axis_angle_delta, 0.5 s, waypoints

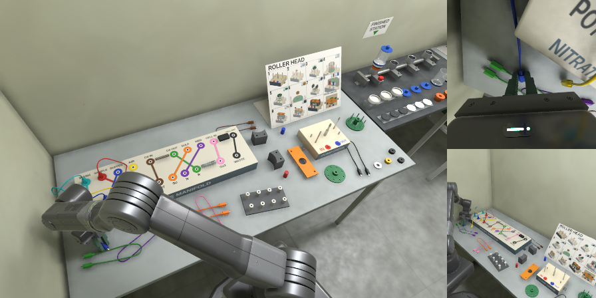R 532 363 20, -33 4 -94, 37 -91 -17, 14. Base. Camera 58 265 1009, 45 -40 -80, -61 -79 5

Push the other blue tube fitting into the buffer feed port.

position: 0.8 -0.6 6.0; rotation: 0.71 -0.43 0.55 8.1; gripper: 0.0
base: 0.0 0.0 0.0
